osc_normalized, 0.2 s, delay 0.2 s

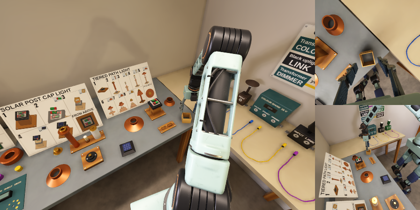R 499 -277 102, 1 0 -100, -33 -95 -1, 74. Base. Camera -3 108 744, 67 -23 -70, -32 -95 0

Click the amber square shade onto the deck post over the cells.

[0.000, 0.000, -0.004, 0.000, 0.000, 0.000, -0.07, 0.000, 0.000, 0.000]
